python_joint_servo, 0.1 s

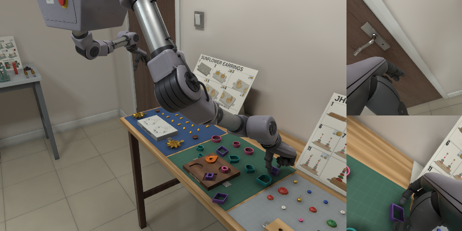R joints -21 38 76 22 -23 29, 315 -585 27, 0 0 -100, 92 -39 0, 20, tips 15 22 124, 23 71 126, 5 43 74, -11 40 66, -27 38 59. L joints 21 19 73 22 -58 -7, 593 425 159, 0 0 -100, -100 0 0, 96, tips 15 12 123, 26 -105 124, 5 -106 125, -16 -106 122, -40 -102 103. Torso joints 631. Base. Camera -482 -837 614, 66 61 -44, 67 -74 -3
right.servo_j([-0.375, 0.661, 1.326, 0.384, -0.393, 0.507])
right.gripper.move(0.020)
right.move_thumb(0.015, 0.022, 0.124)
right.move_index(0.023, 0.071, 0.126)
right.move_middle(0.005, 0.043, 0.074)
right.move_ring(-0.011, 0.040, 0.066)
right.move_little(-0.027, 0.038, 0.059)
left.servo_j([0.372, 0.339, 1.271, 0.385, -1.016, -0.116])
left.gripper.move(0.096)
left.move_thumb(0.015, 0.012, 0.123)
left.move_index(0.026, -0.105, 0.124)
left.move_middle(0.005, -0.106, 0.125)
left.move_ring(-0.016, -0.106, 0.122)
left.move_little(-0.040, -0.102, 0.103)
torso.move(0.631)
base.move(0.000, 0.000, 0.000)

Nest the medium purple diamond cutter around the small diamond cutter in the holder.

right.servo_j([-0.358, 0.647, 1.299, 0.391, -0.382, 0.481])
right.move_thumb(0.015, 0.023, 0.124)
right.move_index(0.023, 0.070, 0.126)
right.move_middle(0.005, 0.044, 0.073)
right.move_little(-0.027, 0.037, 0.059)
